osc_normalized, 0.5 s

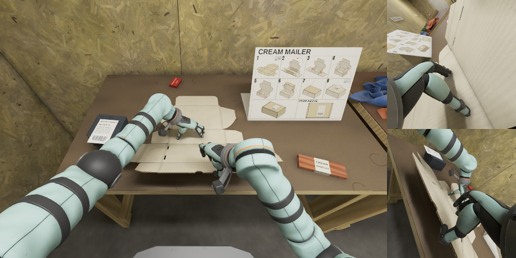R 379 -45 910, 2 9 -100, 87 49 6, 34, tips 14 7 92, 13 70 92, 5 37 63. L 573 14 793, 1 -3 -100, -14 99 -3, 81, tips 12 11 103, 18 -88 105, 3 -90 105. Base. Head 0 45. Camera 117 0 1393, 64 0 -77, 0 -100 0

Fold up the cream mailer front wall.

[0.207, -0.004, 0.201, -0.004, 0.157, -0.002, 0.26, 0.001, 0.008, 0.000, 0.000, 0.000, 0.000, 0.000, 0.000, 0.000, 0.003, 0.000, -0.002, 0.000, 0.000, 0.000, -1.00, 0.000, 0.000, 0.000, 0.000, 0.000, 0.000, 0.008, -0.002, 0.002, 0.000, 0.000, 0.000, 0.000, 0.000]
